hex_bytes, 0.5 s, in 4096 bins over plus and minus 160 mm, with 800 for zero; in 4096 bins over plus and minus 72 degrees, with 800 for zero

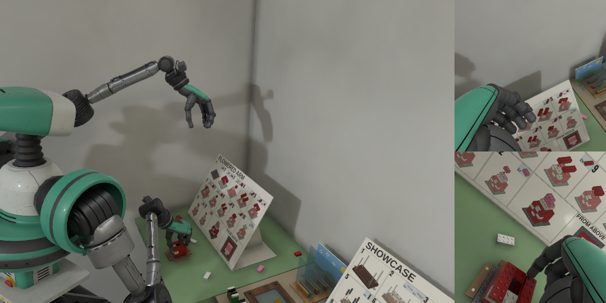R -147 828 1092, -1 100 2, 86 0 51, 28, tips 15 17 124, 15 74 125, 7 45 63, -10 42 56, -22 41 51. L -79 379 1146, 5 94 -35, -91 -10 -40, 45, tips 15 -17 124, 21 -77 125, 4 -77 125, -13 -77 122, -28 -80 109. Base. Camera 878, 1 38 92, 100 -3 0

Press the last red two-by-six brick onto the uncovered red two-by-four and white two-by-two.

81282682C800800800DC980080080080080080080080080080080080080080080080080080080080080087C800800800800800800800800800800800800800800800800800800
